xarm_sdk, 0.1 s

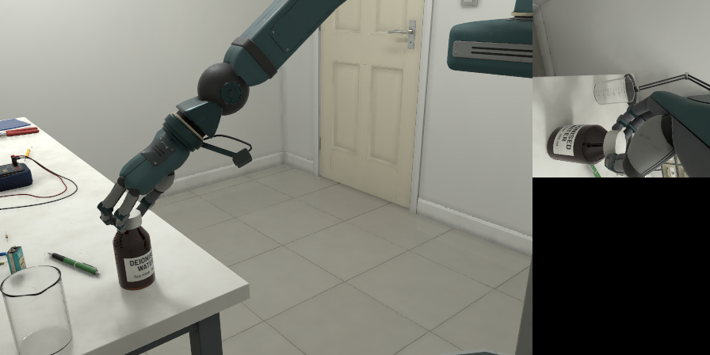R 264 763 115, 49 21 -85, -34 94 4, 29, tips 11 25 124, 24 69 125, 5 70 125. Camera -406 991 417, 76 -55 -34, -60 -80 -4
arm.set_servo_cartesian([263.7, 762.7, 115.0, 177.0, 31.9, -161.8])
arm.set_gripper_position(257)
arm.move_thumb(11.5, 25.5, 123.8)
arm.move_index(23.6, 68.7, 125.0)
arm.move_middle(4.8, 70.4, 124.6)

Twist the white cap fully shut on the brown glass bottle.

arm.set_servo_cartesian([264.5, 761.6, 103.4, 177.7, 21.2, -171.0])
arm.set_gripper_position(122)
arm.move_thumb(19.5, 60.5, 109.8)
arm.move_index(21.6, 50.8, 120.0)
arm.move_middle(5.1, 52.8, 117.8)
